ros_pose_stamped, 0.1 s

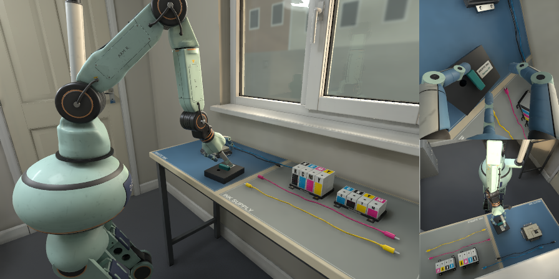R 460 72 78, 57 33 -75, 76 -56 33, 76, tips 0 -46 147, 39 23 147, -40 23 146. Base. Camera 154 -797 458, 25 92 -31, 96 -28 -3
pose: {position: {x: 0.4604, y: 0.0722, z: 0.0783}, orientation: {x: 0.810, y: 0.469, z: 0.351, w: 0.001}}
gripper: {position: 0.0761}
thumb: {thumb_x: 0.0000, thumb_y: -0.0463, thumb_z: 0.1466}
index: {index_x: 0.0394, index_y: 0.0233, index_z: 0.1469}
middle: {middle_x: -0.0400, middle_y: 0.0228, middle_z: 0.1465}
base: {forward: 0.0000, left: 0.0000, turn_left: 0.000}

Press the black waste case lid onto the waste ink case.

pose: {position: {x: 0.4621, y: 0.0707, z: 0.0693}, orientation: {x: 0.810, y: 0.469, z: 0.351, w: 0.002}}
gripper: {position: 0.0766}
thumb: {thumb_x: 0.0000, thumb_y: -0.0469, thumb_z: 0.1467}
index: {index_x: 0.0398, index_y: 0.0236, index_z: 0.1469}
middle: {middle_x: -0.0403, middle_y: 0.0229, middle_z: 0.1465}
base: {forward: -0.0001, left: -0.0002, turn_left: 0.000}
